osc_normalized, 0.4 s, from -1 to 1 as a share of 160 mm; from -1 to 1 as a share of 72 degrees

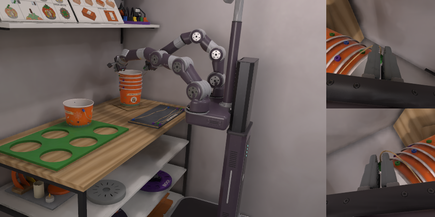R 597 -266 279, 71 -47 -52, -36 39 -85, 10. L 732 -85 280, 65 -56 -52, 46 -25 85, 10. Base. Camera -362 1661 628, 37 -88 -29, -91 -40 6

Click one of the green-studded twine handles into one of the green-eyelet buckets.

[0.051, 0.011, -0.246, -0.013, 0.015, 0.015, 1.00, 0.006, 0.002, -0.003, 0.000, 0.000, 0.000, 1.00, 0.000, 0.000, 0.000]
